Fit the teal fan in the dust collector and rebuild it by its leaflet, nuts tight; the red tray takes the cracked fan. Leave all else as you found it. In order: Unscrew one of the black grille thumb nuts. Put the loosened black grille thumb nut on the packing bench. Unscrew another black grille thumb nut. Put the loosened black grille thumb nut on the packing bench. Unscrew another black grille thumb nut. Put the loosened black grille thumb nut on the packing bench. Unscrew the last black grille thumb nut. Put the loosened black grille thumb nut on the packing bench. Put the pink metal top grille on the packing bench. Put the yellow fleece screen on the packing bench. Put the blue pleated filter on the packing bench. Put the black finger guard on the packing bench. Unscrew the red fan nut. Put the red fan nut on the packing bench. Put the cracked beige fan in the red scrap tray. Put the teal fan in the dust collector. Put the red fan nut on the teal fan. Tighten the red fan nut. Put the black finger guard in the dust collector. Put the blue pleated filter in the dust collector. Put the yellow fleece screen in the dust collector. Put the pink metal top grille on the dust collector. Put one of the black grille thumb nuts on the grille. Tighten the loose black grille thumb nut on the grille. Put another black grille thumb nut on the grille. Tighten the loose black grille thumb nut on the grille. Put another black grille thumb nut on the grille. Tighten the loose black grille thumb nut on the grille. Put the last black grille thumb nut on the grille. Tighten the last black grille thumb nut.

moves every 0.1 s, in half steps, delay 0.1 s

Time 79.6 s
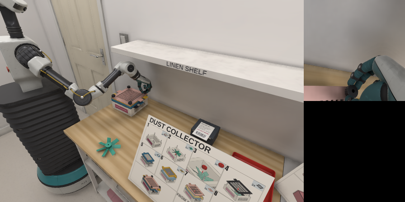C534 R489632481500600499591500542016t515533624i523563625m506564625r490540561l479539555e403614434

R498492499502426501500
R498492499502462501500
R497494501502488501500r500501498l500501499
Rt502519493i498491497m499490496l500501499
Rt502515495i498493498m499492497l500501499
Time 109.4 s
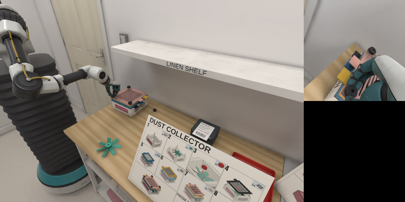C534 R436633472500600500538500593016t515532624i524563626m506563625r491540561l479540555e372571393

R500496500500416500500t503518493i498489496m500491496l500500498
R500496500502408501500t503516495i498490497m500492497r500501498l500500498
R499496502501408503500t502510497i499494498m500495498
R499494504501438503500t500503499i500498499m500498499r500500501l500500501
R497494501500474500500t499499500i500501500m500501500
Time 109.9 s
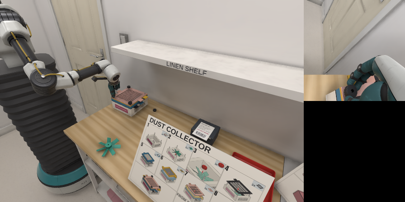C534 R436633472500600500463500593017t515532624i524564626m506563625r490541558l479540552e383575406

Rt499497500i500503500m500504500
Rt499495500i500505500m500505500
R497496501t500494500i499506500m500507500r500500503l501499502
Ri499504500m500504500r500500504l501499504
Rr500499503
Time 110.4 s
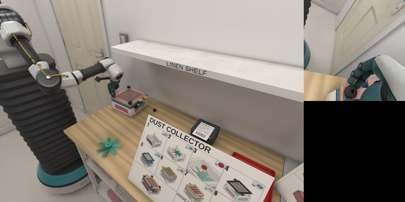C534 R436632472500600500453500588028t514526624i524569626m506568625r490540560l478540554e384577409

Rr500500502l500500503
R499498502500510500500r500500502l500500502
R497500501498544499500r500500502
R496500499498580499500r500500502l500500501
R497498497499592497500l500500501
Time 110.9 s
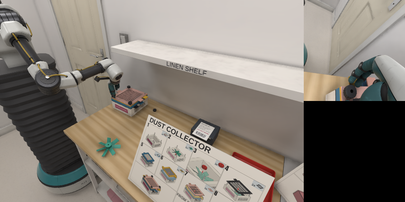C534 R436633472500600500464500593032t515523624i523570626m506571625r490540564l479539559e383576406

R496496500501588498500r500501501
R496496505503582499500
R496496505503580499500
R496498505501582498500
R498498506499584497500
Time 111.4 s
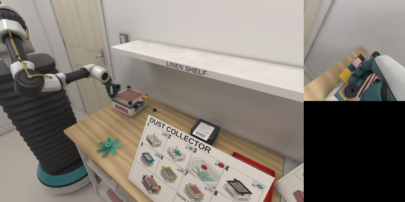C534 R436632471499600500538500592032t515523624i523570626m506571625r490540566l478539560e373571393

R499498504499590497500
R499498504499600497500
R499498504498610499500
R498498506498616499500
R500498506498620499500t500504500i500494500m500496500
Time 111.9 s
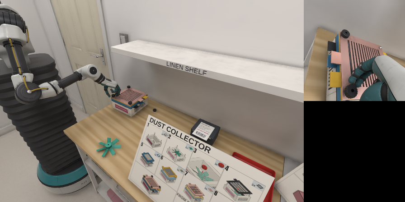C534 R435632472500600500594500534032t515523624i523570626m506571625r490540566l478539560e353592410

R500498506498620499500
R500498504498596499500m500496500
R499498504497550501500t500503500i500496499m500495500
R498498499497490501500t500503500i500499499
R497498497497432501500t500503500m500501500
